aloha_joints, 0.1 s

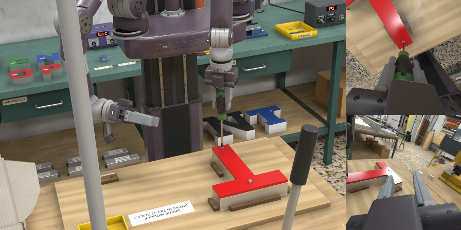R joints 49 54 56 79 -96 -85 -39, 380 -218 1107, 67 74 -7, 67 -56 49, 38. L joints -30 29 31 107 1 13 -10, 340 24 1096, -1 0 -100, -63 -77 0, 32. Torso joints 966. Base. Camera 1752 -547 1854, -85 25 -46, 30 95 -5
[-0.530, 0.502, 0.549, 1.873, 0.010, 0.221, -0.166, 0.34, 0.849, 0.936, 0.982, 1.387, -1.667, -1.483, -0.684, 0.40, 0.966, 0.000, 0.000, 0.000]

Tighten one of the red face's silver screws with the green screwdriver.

[-0.531, 0.499, 0.550, 1.880, 0.019, 0.217, 0.297, 0.00, 0.849, 0.936, 0.982, 1.387, -1.668, -1.483, -0.684, 0.40, 0.966, 0.000, 0.000, 0.000]
